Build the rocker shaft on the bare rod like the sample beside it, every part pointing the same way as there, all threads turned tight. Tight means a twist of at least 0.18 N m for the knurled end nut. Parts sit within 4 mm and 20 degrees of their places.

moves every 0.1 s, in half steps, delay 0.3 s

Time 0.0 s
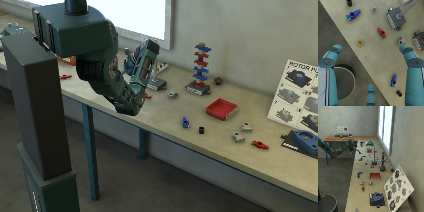C532 R478713639503591540600500492148t500416653i573542653m427542653e474694561

hold
R495500496506494496500t500506500i495497500m505497500
R486502491516486491500t500512500i490494500m510494500
R475504485529476483500t500511500i490494500m510494500
R465504479540468476500t500509500i491495500m509495500
R455504476543462468500t500506500i491495500m509495500
R452504475540460463500t500505500i491495500m509495500
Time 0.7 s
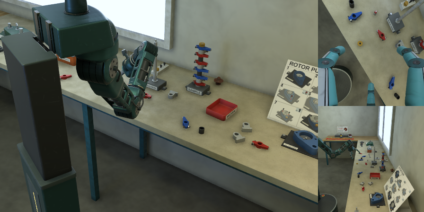C532 R476713638504588548600496499134t500425653i565538653m435538653e473696558

R450506474536458462500t500505500i491495500m509495500
R448506474531456460500t500507500i491495500m509495500
R446506473527456459500t500508500i491495500m509495500
R444504472521456457500t500508500i490494500m510494500
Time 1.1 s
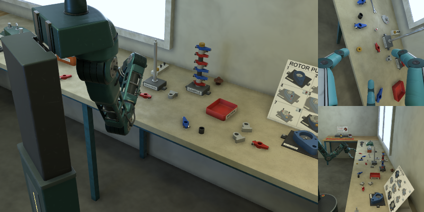C532 R467713634506568573593469521112t500433653i555531653m446531653e466705545

R442504472519458456500t500508500i490494500m510494500
R441504474519458456500t500508500i490494500m510494500
R441506474517460455500t500508500i490494500m510494500
R441504474516462455500t500509500i489494500m511494500
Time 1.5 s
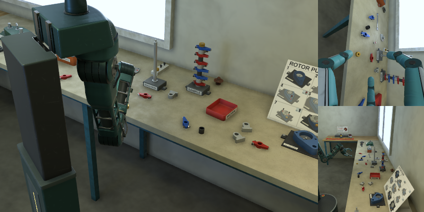C532 R455714628499552585568438539089t500443653i544525653m456525653e460710533

R442504472514462454500t500512500i494497500m505497500
R442504472511462455500t500512500i495497500m505497500
R441504474509462455500t500513500i497498500m504498500
R441502474507462454500t500504499i492496498m508495498
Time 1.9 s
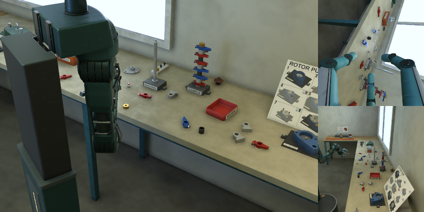C532 R442715623489543590531416544063t500453653i531518653m469518653e456713525

R441502474509462455500t500513495i481489492m519489492
R441502474511462455500t500503499i497499499m502499499
R442504472513460456500t500501501i505503502m494503502
R442504472515460456500i510506504
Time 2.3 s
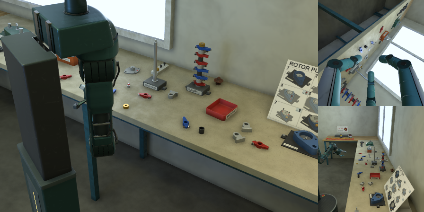C532 R429715617479542588489409541045t500466652i525515652m475514652e453713521

R441504474514462458500
R441502474516462459500
R441502474515460456500
R443504474509460455500
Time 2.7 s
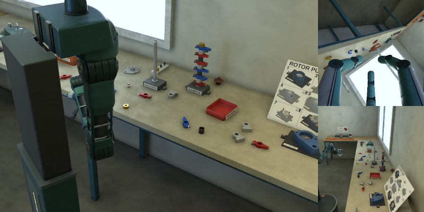C532 R417716611467542585451416523044t500468652i526515652m474515652e452714517

R443502476505460455500
R443500476501460454500
R445500477497460453500
R446500477495458452500
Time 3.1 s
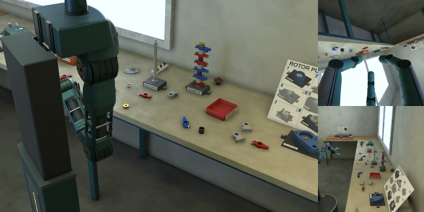C532 R404717605458547577423436498046t500468652i527515653m473516653e450714516

R445502477495456452500
R445500477495454454500
R445500477496450456500
R443502476500448458500
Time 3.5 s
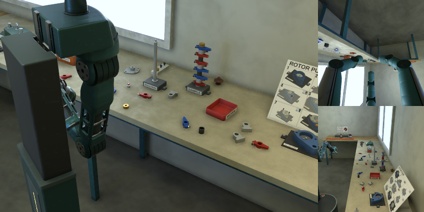C532 R392717600456564563410465473046t500468652i527515653m473516653e443712521

R441502474505444461500
R441502474509442467500
R441502474516442472500
R440504473519440475500
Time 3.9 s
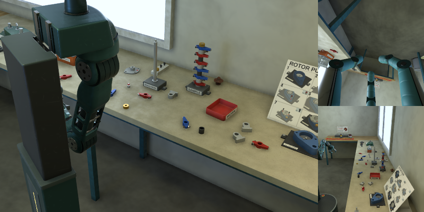C532 R380718594459578547419493441046t500468652i527515653m473516653e434710525

R440504471522442480500
R444502472523444483500
R453502477520452486500
R465502484514464490500
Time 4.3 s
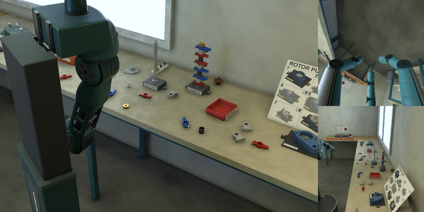C532 R367719588458582538452516413046t500468652i527515653m473516653e431709523

R480502491508478494500
hold
R498500499
hold
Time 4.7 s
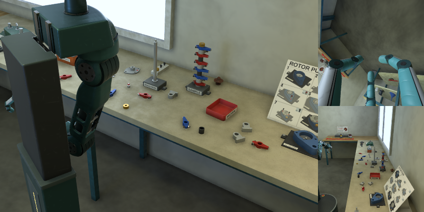C532 R358719584455582535483531406046t500468652i527515653m473516653e432710521

hold
B501500498
B505500492
B511500483
B517500473
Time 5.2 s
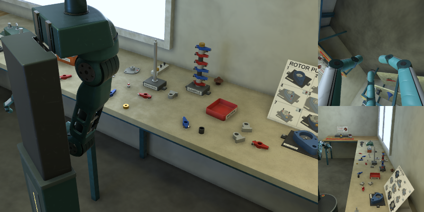C532 R358719583454582535485532406046t500468652i527515653m473516653e433710521

B522499465
R506500502 B527499457
R504500501 B531499450
B535498444
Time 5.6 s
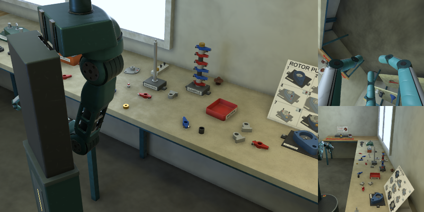C532 R367719591457582537480532407046t500468652i527515653m473516653e437710523

B539498437
R504498501 B543497432
B547497427
B549496423
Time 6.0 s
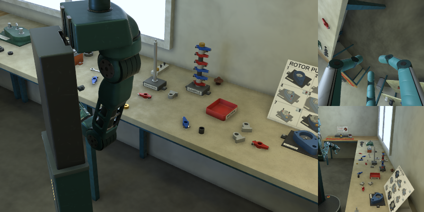C532 R394720608463582544466532411046t500468652i527515653m473516653e452710529

B551496420
B552496418
B553496417
B553496416
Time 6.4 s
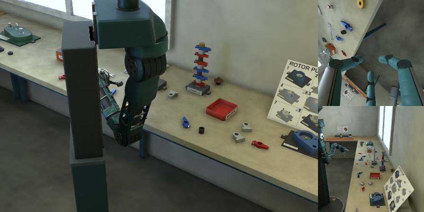C532 R438719625473582551447531421046t500468652i527515653m473516653e475710535

B553495416
B553495417
B551496421
B549496425
